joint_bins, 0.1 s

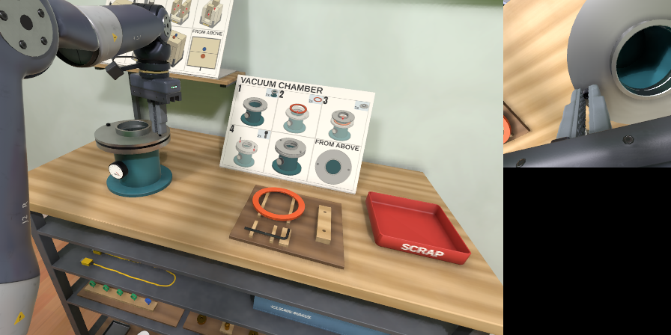R joints 5 30 55 0 96 -158, 548 -46 168, -1 0 -100, 46 89 -1, 8. Torso joints 326. Base. Camera -45 -267 405, 88 -2 -48, 2 -100 8

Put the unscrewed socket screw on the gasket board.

128 128 124 128 132 128 0 128 128 128 128
